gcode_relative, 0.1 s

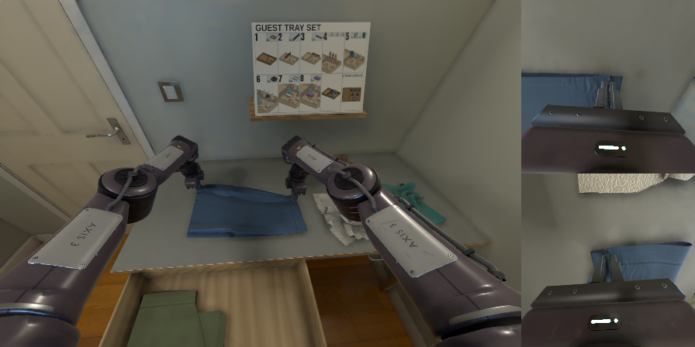R 643 -150 834, -4 0 -100, -99 -13 4, 8. L 709 300 833, 21 2 -98, 97 10 21, 3. Base. Head 0 43. Camera 141 1 1456, 73 0 -69, 0 -100 0

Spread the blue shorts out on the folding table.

T1 G91 G1 X0.1 Y-0.4 Z-0.3 A-0.1 B0.1 C0.0 S28.7
T2 G91 G1 X-0.3 Y-0.3 Z0.2 A-0.1 B0.1 C-0.1 S24.5
